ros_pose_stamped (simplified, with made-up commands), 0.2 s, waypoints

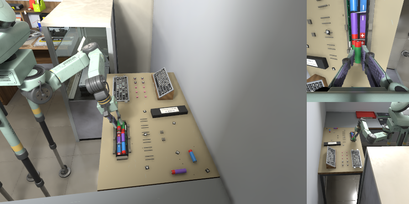R 618 -123 853, 33 -3 -94, -94 -1 -33, 17. Base. Camera 675 -835 1554, 13 77 -62, 99 -12 6
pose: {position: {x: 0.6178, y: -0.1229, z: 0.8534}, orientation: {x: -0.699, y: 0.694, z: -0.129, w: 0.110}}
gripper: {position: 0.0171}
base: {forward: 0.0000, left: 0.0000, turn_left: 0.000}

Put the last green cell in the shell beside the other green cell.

pose: {position: {x: 0.6171, y: -0.1211, z: 0.8512}, orientation: {x: -0.706, y: 0.690, z: -0.112, w: 0.112}}
gripper: {position: 0.0000}
